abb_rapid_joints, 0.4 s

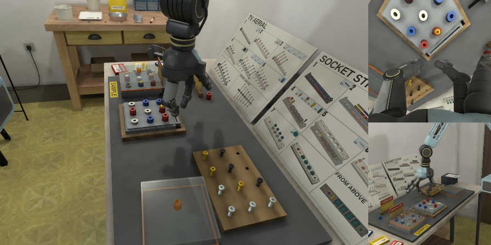R joints -16 33 19 118 -19 29 1, 549 312 110, 3 4 -100, 66 75 5, 23, tips 0 -25 176, 30 121 160, 0 22 178, -30 124 157. Torso joints 567. Camera 434 -233 483, 19 77 -61, 98 -18 7
MoveAbsJ [-16.4,32.6,19.1,118.3,-19.1,29.2,0.6], vmax, fine, tool0;
g_MoveTo 23.5;
Set_thumb [0.0,-24.7,175.7];
Set_index [30.3,121.2,160.1];
Set_middle [0.0,22.1,178.0];
Set_ring [-30.3,124.5,157.1];
Set_torso [566.9];

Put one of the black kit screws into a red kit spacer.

MoveAbsJ [-5.5,34.0,20.4,116.1,-19.7,30.5,-6.7], vmax, fine, tool0;
g_MoveTo 23.3;
Set_thumb [0.0,-24.9,175.7];
Set_index [30.3,126.2,156.1];
Set_middle [0.0,22.2,177.9];
Set_ring [-30.3,124.1,157.3];
